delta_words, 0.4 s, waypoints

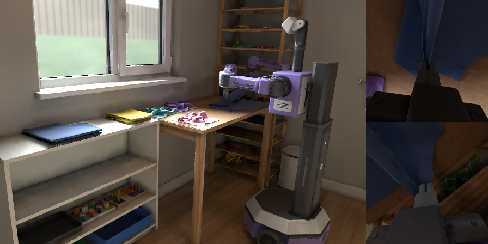R 547 309 2531, -16 92 35, -51 -38 77, 3. L 326 365 2179, -8 94 32, 80 26 -55, 4. Base. Camera 1243, 1 25 97, 100 -3 0

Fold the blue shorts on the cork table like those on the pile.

R right 32 down 6 near 23 tipaway 7 ccw 14 tipright 8 open 3 L right 7 down 4 near 6 tipaway 1 cw 3 tipleft 6 close 4 B500500500
